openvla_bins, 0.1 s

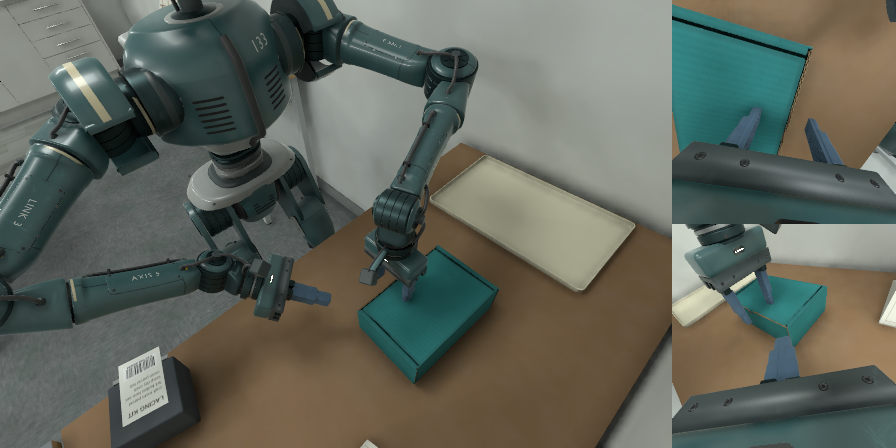R -23 143 646, 94 28 20, -9 75 -65, 0. L 114 119 678, 10 66 74, -64 -53 55, 62. Base. Camera 1459, -11 -66 -74

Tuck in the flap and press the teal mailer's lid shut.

128 128 128 128 128 128 1 128 128 128 128 128 128 144 128 128 128
